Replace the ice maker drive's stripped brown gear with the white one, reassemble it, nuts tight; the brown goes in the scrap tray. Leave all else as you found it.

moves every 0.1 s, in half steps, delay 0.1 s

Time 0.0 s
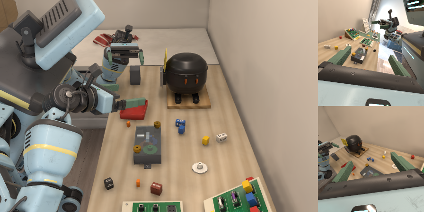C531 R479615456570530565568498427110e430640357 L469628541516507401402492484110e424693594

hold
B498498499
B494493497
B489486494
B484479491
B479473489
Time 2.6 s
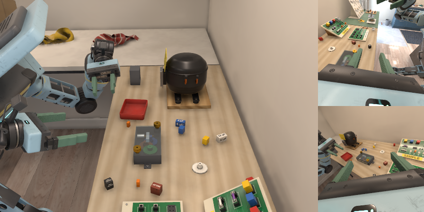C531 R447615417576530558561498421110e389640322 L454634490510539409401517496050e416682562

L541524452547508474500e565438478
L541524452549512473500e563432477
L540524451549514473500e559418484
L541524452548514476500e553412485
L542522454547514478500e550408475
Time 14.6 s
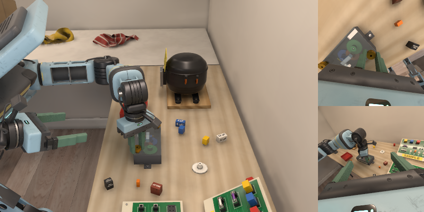C531 R447615417576530558561498421110e389641322 L481671462500600500427500431025e450632531

L503500501502392499500
L504500503500390500500
L504500503500390500500
L504498503502390499500
L504498503502392499500
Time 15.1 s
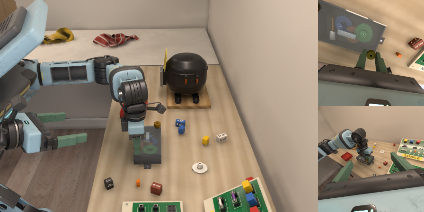C531 R447615417576530558561498421110e389640322 L481670462500600500521500402025e450631531

L504498503502392499500
L504498503502390499500
L504498503502390499500
L504498503500388500500
L504498503500398500500
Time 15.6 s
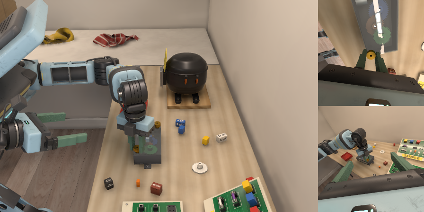C531 R447615417576529558561498421110e389640322 L481670462500600500594500467025e450632531

L504498503500434500500
hold
hold
hold
L503500501502546499510
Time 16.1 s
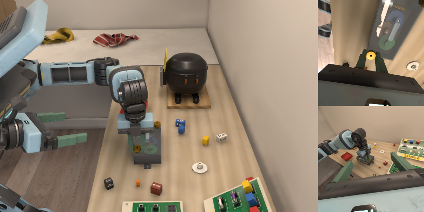C531 R447615417576529558561498421110e389640322 L481670462500600500600500506025e450633531

L503502501502592499508
L500504500500610500500
L497502499500608500500
L497500499500608500500
L500500500500610500500
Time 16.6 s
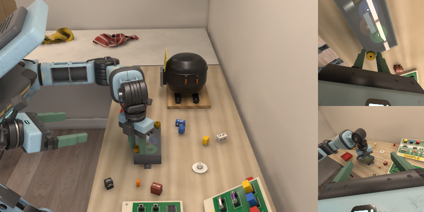C531 R447615417576530558561498421110e389640322 L481671462500600500578500437033e450632531

L500500500500608500500
L500500500500610500500
L500500500500608500500
L500500500500610500500
L500500500500610500500
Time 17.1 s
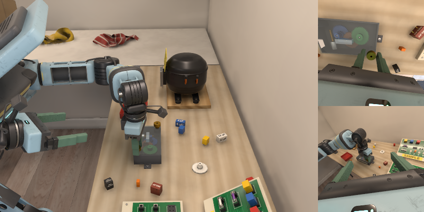C531 R447615417576530558561498421110e389640322 L481671462500600500486500401033e450632531

L500500500498610501500
L500500500498608501500
L502500499500610500500e499488503
L502500499499610498500
L500498500499610498500
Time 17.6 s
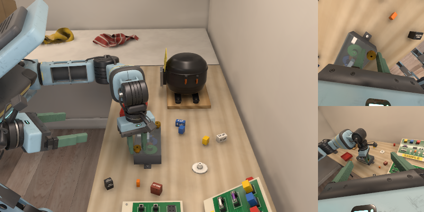C531 R447616417576530558561498421110e389640322 L481671462500600500404500471033e450631531

L498500501500610500500
L500500500500610500500
L500500500500610500500
L500500500500610500500
L500500500500608500500
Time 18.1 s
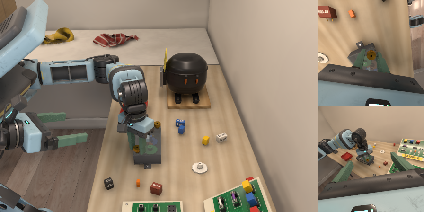C531 R447615417576530558561498421110e389640322 L481671462500600500426500567033e450630531

L500500500500608500500
L500500500500608500500
L500500500500610500500
L500500500500608500500
L500500500500608500500
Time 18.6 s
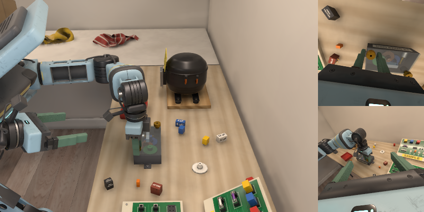C531 R447615417576530558561498421110e389640322 L481671462500600500519500598033e450630531

L500500500500610500500
L500500500500594500488
L500500500500518500500
L501500502500436500500
L501500502500398500500
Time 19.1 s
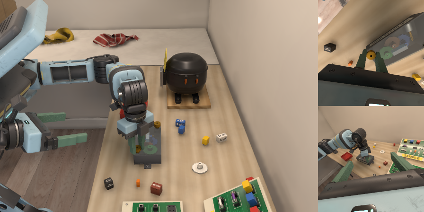C531 R447615417576530558561498421110e389640322 L481671462500600500568500573025e450630531

L501500502500392500495
L501500502501390502500e500494500
L501500502501390502500
L500500500502390499500
L500500500502390499500
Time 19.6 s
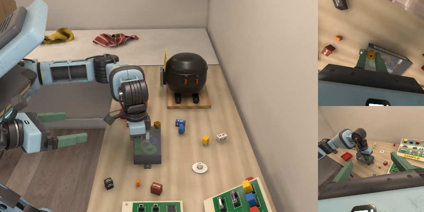C531 R447615417576529558561498421110e389640322 L481671462500600500474500597025e450630531

L500500500500390500500
L500500500500392500500
L500500500500392500500
L502500499500390500500
L502500499500390500500
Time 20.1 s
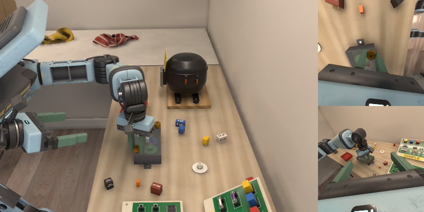C531 R447615417576530558561498421110e389640322 L481671462500600500404500527025e450630531

L502500499500390500500
L502500499500390500500
L502500499500390500500
L502500499500390500500
L502500499500390500500e500496500
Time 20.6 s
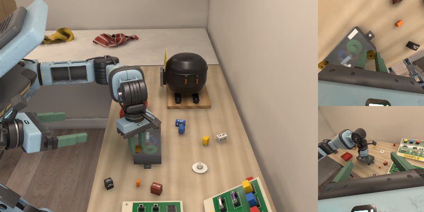C531 R447615417576530558561498421110e389640322 L481671462500600500427500432025e450631531

L503500501500390500500
L503500501500392500500
L503500501500392500500
L503500501500390500500
L503500501500390500500
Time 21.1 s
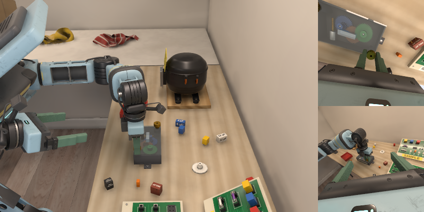C531 R447615417576529558561498421110e389640322 L481671462500600500510500401025e450631531

L503500501500390500500
L503500501500390500500
L503500501500390500500
L503500501500390500500
L503498501501398502500
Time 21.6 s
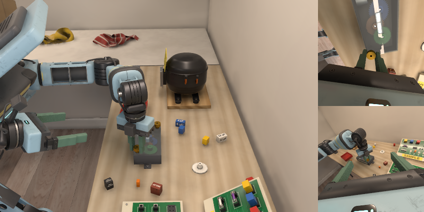C531 R447615417576530558561498421110e389640322 L481671462500600500595500467025e450632531

L503500501501436502500
L503498501500476500500
hold
hold
L500500500500500500500
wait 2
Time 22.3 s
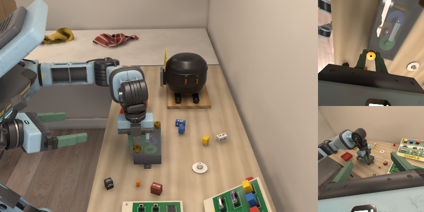C531 R447615417576530558561498421110e389640322 L481671462500600500600500507024e450633531

hold
L501500502502548499510
L501500502500594500509e500478504
L501500502500608500500
L501498502499608498500
L500500500500610500500
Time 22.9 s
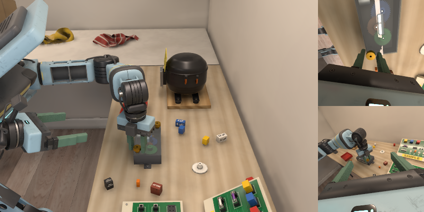C531 R447615417576530558561498421110e389640322 L481670462500600500589500454033e450630531

L500500500500610500500
L500500500500608500500
L500500500498608501500
L500500500498610501500e499492503
L500500500500610500500
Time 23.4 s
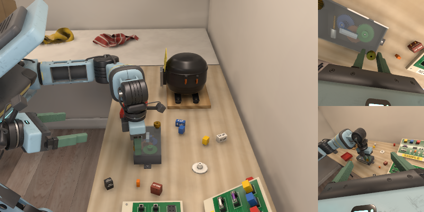C531 R447615417576530558561498421110e389640322 L481670462500600501517500401033e450630531

L500500500499610498500
L500502500499610498500
L500500500500608500500
L500500500500610500500
L500500500500610500500
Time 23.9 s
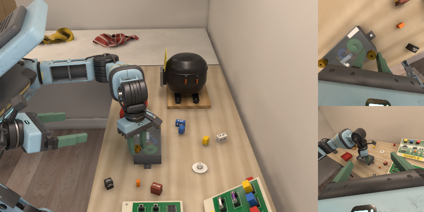C531 R447616417576530558561498421110e389640322 L481671462500600500418500443033e450629531

L500500500500608500500
L500500500500610500500
L500500500498610501500
L500500500498608501500
L500500500500608500500
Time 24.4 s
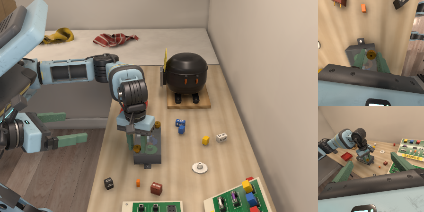C531 R447615417576530558561498421110e389640322 L481670462500600500409500542033e450629531

L500500500500610500500
L500500500500610500500
L500500500500608500500
L500500500500608500500
L500500500500610500500
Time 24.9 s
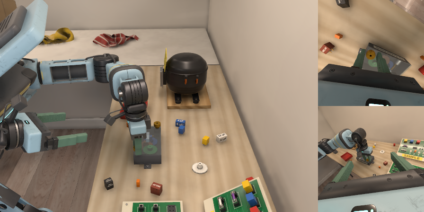C531 R447615417576530558561498421110e389640322 L481670462500600500488500599033e450629531

L500500500500610500500
L500500500500608500500
L500500500500594500488
L500500500500518500500
L501500502500436500500e501494502
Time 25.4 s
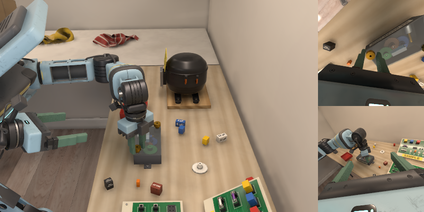C531 R447615417576530558561498421110e389640322 L481670462500600500576500565025e450629531

L501500502500398500500
L501500502500392500495
L501500502500390500500
L501500502500390500500
L501500502500390500500
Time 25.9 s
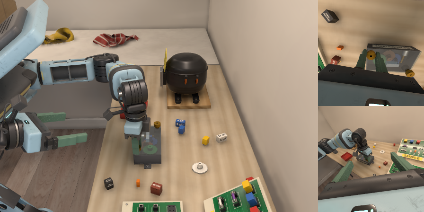C531 R447615417576529558561498421110e389641322 L481670462500600500505500600024e450629532

L501500502502390499500
L501500502503390501500
L501500502501390502500
L501500502500390500500
L501500502500390500500
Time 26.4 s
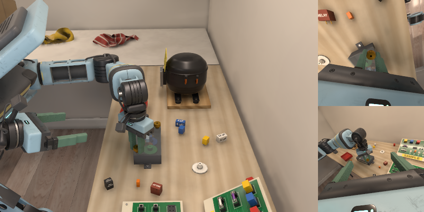C531 R447615417576529558561498421110e389641322 L481670462500600500417500555024e450629531

L501500502500390500500
L503500501502390499500e498494501
L503500501503390501500
L503500501500390500500
L503498501500392500500
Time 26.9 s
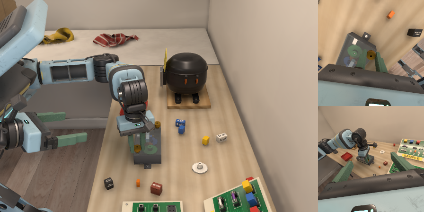C531 R447615417576529558561498421110e389640322 L481670462500600500410500457024e450629531

L503498501500390500500
L503498501500390500500
L503498501502390499500
L503498501502390499500
L503498501500392500500e501494502
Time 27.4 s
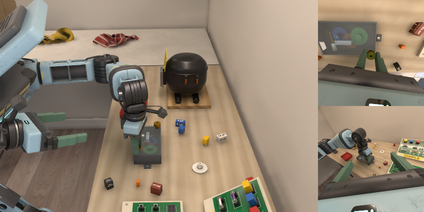C531 R447615417576530558561498421110e389640322 L481670462500600500490500400024e450630531

L503498501500390500500
L503498501502392499500
L503498501502390499500
L503498501500390500500
L503498501500390500500
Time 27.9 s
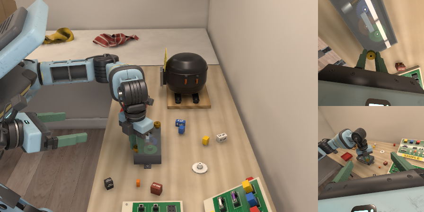C531 R447615417576529558561498421110e389641322 L481670462500600500573500432024e450630531

L501498502500398500500
L501498502500436500500
L501498502500476500500
hold
hold
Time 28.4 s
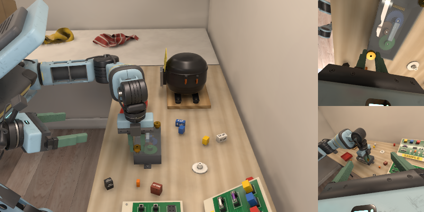C531 R447615417576529558561498421110e389641322 L481670462500600500600500506024e450630531

L503500501500546500510
L502500499500590500509
L501500497500606500500
L499500498500606500500
L500500500500606500500
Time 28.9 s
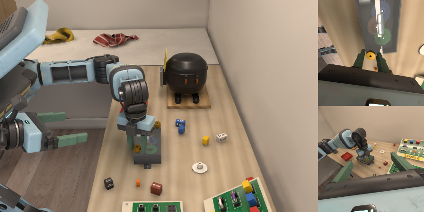C531 R447615417576530558561498421110e389641322 L481670462500600500589500455033e450630531

L500500500500604500500
L500500500499606498500
L500500500499606498500e499492503
L500500500500606500500
L500500500500604500500
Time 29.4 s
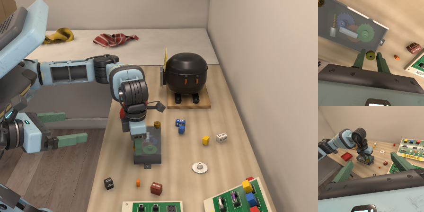C531 R447615417576530558561498421110e389640322 L481670462500600500511500401033e450630531

L500502500500606500500
L500500500500606500500
L500500500500604500500
L500500500498604501500
L500500500498606501500
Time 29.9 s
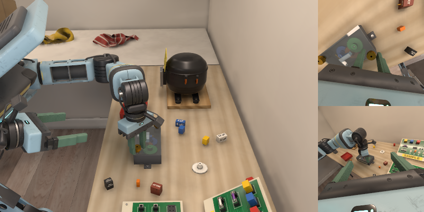C531 R447616417576530558561498421110e389640322 L481670462500600501423500436033e450629531

L500500500499606498500
L500500500499606498500
L500500500500604500500
L500500500500604500500
L500500500500606500500
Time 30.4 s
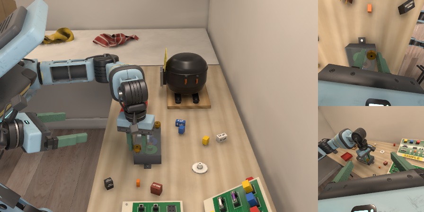C531 R447615417576530558561498421110e389640322 L481670462500600500404500529033e450629531

L500500500500606500500
L500500500500604500500
L500500500500604500500
L500500500500606500500
L500500500500606500500
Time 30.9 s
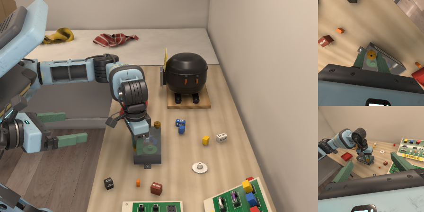C531 R447615417576530558561498421110e389640322 L481670462500600500472500596033e450629531

L500500500500606500500
L500500500500606500500
L500500500500590500488
L500500500500518500500e500492500
L500500500500442500500
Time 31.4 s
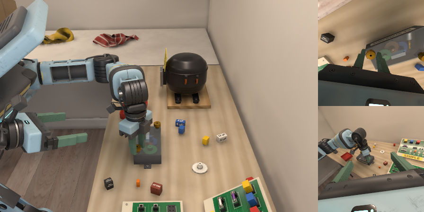C531 R447615417576530558561498421110e389640322 L481670462500600500557500582032e450629531

L501500502500404500500
L500500500500398500495
L500500500500398500500
L500500500500398500500
L500500500501398502500
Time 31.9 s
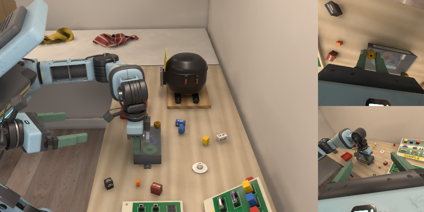C531 R447616417576530558561498421110e389640322 L481670462500600500491500600024e450629531

L500500500501398502500
L499500498500398500500
L501500497500398500500
L501500497500400500500
L501500497500398500500e500494500
